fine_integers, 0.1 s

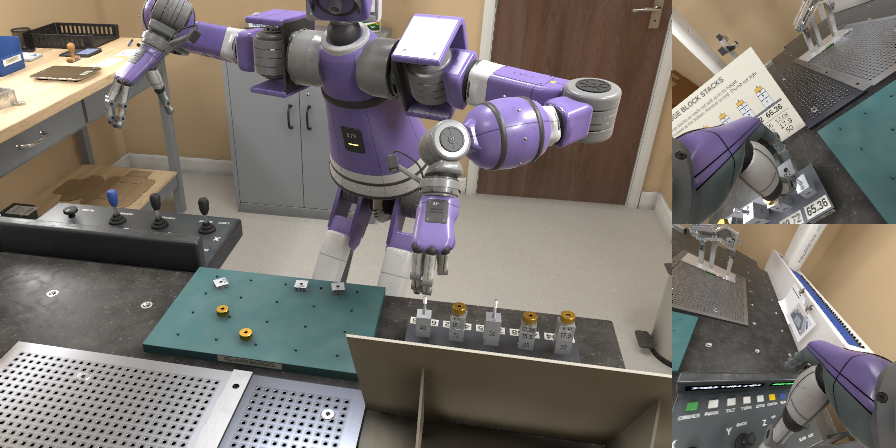R 350 -332 272, 0 0 -100, 95 -30 0, 96, tips 15 -12 123, 21 106 124, 4 106 125, -13 107 122. L 440 345 129, 0 0 -100, -95 -32 0, 19, tips 16 -30 124, 23 -65 125, 7 -65 125, -10 -42 56. Camera 1225 640 695, -76 -44 -48, -50 87 -1
35042,-33243,27226,25289,18615,56,9600,1496,-1203,12306,2111,10565,12424,396,10633,12532,-1254,10669,12162,43977,34460,12941,-25542,18276,42,1933,1550,-3041,12409,2339,-6496,12516,679,-6453,12519,-978,-4233,5601

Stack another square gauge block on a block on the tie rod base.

35046,-33241,27229,25284,18614,49,9600,1492,-1200,12307,2112,10562,12425,393,10631,12533,-1256,10666,12164,43896,35062,12541,-25622,18165,43,465,1616,-4435,11961,2278,-5892,12344,634,-5672,12242,-976,-4236,5594
